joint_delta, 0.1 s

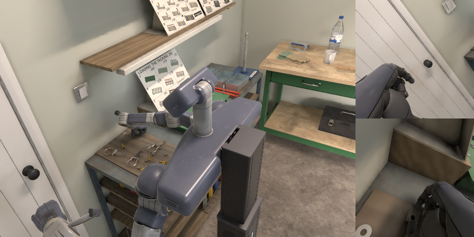R joints 10 74 -83 22 38 -83 122, 696 -315 10, 24 -4 -97, -13 -99 0, 14, tips 17 25 107, 17 66 108, 7 44 70, -10 40 63, -21 39 57. L joints 98 55 -22 112 97 -98 -19, 329 430 311, 46 -13 -88, -85 23 -48, 51, tips 15 -2 124, 14 -92 125, 6 -44 74, -10 -40 66, -21 -39 59. Torso joints 577. Base. Camera -333 617 1038, 50 -66 -57, -82 -56 -7

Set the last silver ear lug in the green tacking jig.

R513512504526499479497486t500506497i501491496m500500498r500500498l501500497 Lt500500500m500500500r500500499l500499500 B500500500
